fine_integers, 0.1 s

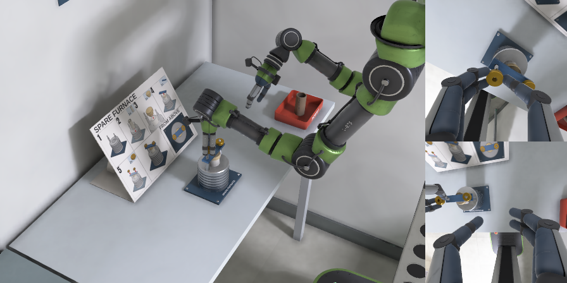R 540 -56 283, 31 11 -95, -4 -99 -13, 45, tips 0 -31 145, 12 31 146, -12 30 146. L 604 139 194, -1 3 -100, 40 -92 -3, 20, tips 0 18 144, 12 -19 146, -12 -18 146. Base. Camera -64 1462 1484, 34 -68 -65, -89 -45 1
53965,-5558,28270,-29829,831,-4653,4473,0,-3136,14537,1151,3054,14642,-1152,3040,14604,60422,13911,19435,-30443,-6288,105,1961,0,1828,14414,1151,-1879,14599,-1152,-1806,14586,0,0,0

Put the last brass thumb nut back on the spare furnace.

53960,-5555,28271,-29824,832,-4650,4450,0,-3197,14536,1152,3064,14635,-1152,2978,14597,60946,14016,18849,-30446,-6291,77,402,0,203,13795,1152,-289,13999,-1152,-321,13999,-6,-3,1
